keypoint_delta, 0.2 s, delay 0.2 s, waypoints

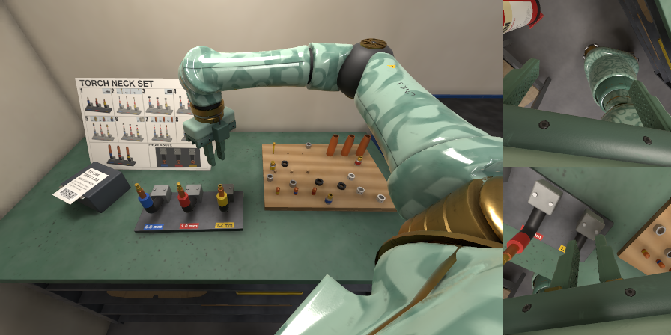R -91 349 398, 1 100 0, 68 -1 74, 21. L -409 216 -46, 0 100 0, 77 0 64, 110. Base. Head -40 44. Camera 514, 0 69 72, 100 0 0

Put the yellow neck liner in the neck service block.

R559530569498500506506500498 L500499500499501499499500499 B500500500 E501500
